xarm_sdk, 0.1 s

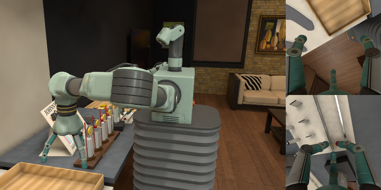R 439 -539 76, 17 -19 -97, -65 71 -26, 28, tips 0 -22 147, 19 11 147, -20 11 147. L 320 438 272, 0 0 -100, 0 -100 0, 142, tips 0 82 147, 71 -41 147, -71 -41 147. Base. Camera -65 1047 670, 21 -94 -26, -97 -22 1
right.set_servo_cartesian([439.3, -539.2, 76.1, -165.2, 0.0, -137.6])
right.set_gripper_position(170)
right.move_thumb(0.0, -21.9, 146.6)
right.move_index(18.9, 11.3, 146.8)
right.move_middle(-19.6, 11.4, 146.9)
left.set_servo_cartesian([319.7, 438.4, 272.1, 180.0, 0.1, 0.0])
left.set_gripper_position(850)
left.move_thumb(0.0, 82.0, 146.6)
left.move_index(71.1, -41.0, 146.5)
left.move_middle(-71.1, -41.0, 146.5)
base.move(0.0, 0.0, 0.0)

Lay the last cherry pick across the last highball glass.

right.set_servo_cartesian([439.9, -538.5, 71.7, -165.1, 0.0, -137.6])
right.set_gripper_position(171)
right.move_thumb(0.0, -21.8, 146.6)
right.move_index(18.8, 11.3, 146.9)
right.move_middle(-19.4, 11.5, 146.7)
left.set_servo_cartesian([319.6, 438.5, 272.0, 179.9, 0.1, 0.0])
base.move(0.1, -0.1, 0.0)
